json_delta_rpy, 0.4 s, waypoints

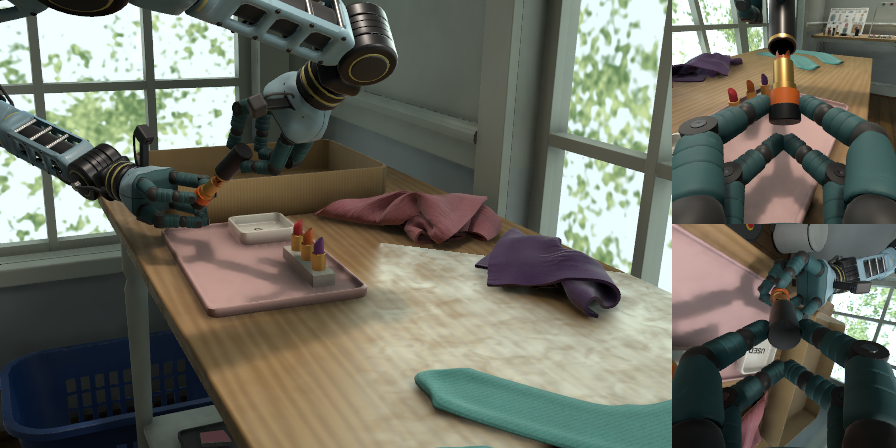R 458 -367 922, -15 75 -65, -9 64 76, 17, tips 19 -17 130, 19 17 131, -19 5 127, -19 -5 127. L 422 -290 837, 19 -98 -7, -98 -19 0, 18, tips 19 18 130, 19 -17 131, -19 -5 130, -19 5 130. Camera -101 -1163 1126, 63 72 -29, 75 -66 2

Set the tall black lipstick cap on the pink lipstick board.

{"right": {"position": {"x": 1.7, "y": -6.3, "z": 6.6}, "grip": 0.02, "thumb": {"thumb_x": 0.0, "thumb_y": 27.3, "thumb_z": -14.1}, "index": {"index_x": 0.0, "index_y": -43.7, "index_z": -32.0}, "middle": {"middle_x": 0.0, "middle_y": -28.1, "middle_z": -21.4}, "ring": {"ring_x": 0.0, "ring_y": 28.1, "ring_z": -21.4}}, "left": {"position": {"x": 0.0, "y": -0.1, "z": 0.2}, "grip": 0.03, "thumb": {"thumb_x": 0.1, "thumb_y": -12.7, "thumb_z": -4.4}, "index": {"index_x": 0.0, "index_y": 21.0, "index_z": -10.0}, "middle": {"middle_x": 0.0, "middle_y": 18.3, "middle_z": -10.2}, "ring": {"ring_x": 0.0, "ring_y": -18.4, "ring_z": -10.2}}}
